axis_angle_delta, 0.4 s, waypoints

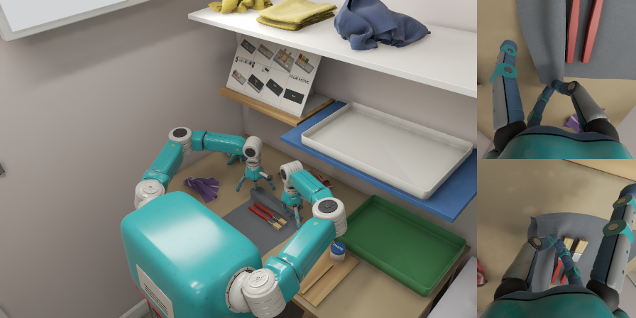R 502 12 52, 0 0 -100, -84 54 0, 0, tips 0 -7 124, 96 0 109, 0 4 124, -94 0 111. L 499 213 68, 0 0 -100, -70 -71 0, 0, tips 0 -2 121, 75 0 122, 0 -14 121, -75 0 122. Base. Camera -340 -722 1153, 51 62 -59, 73 -68 -8

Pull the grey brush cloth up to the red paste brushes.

right position: 0.6 0.1 0.1; rotation: 0.00 0.03 1.00 2.5; gripper: 0.6; thumb: 0.0 -0.9 -0.2; index: 0.1 0.0 0.0; middle: 0.0 0.9 -0.2; ring: -0.2 0.0 -0.2
left position: 0.0 0.0 0.0; thumb: 0.0 -1.3 -0.9; index: 0.1 0.0 0.0; middle: 0.0 2.0 -1.2; ring: -0.1 0.0 0.0
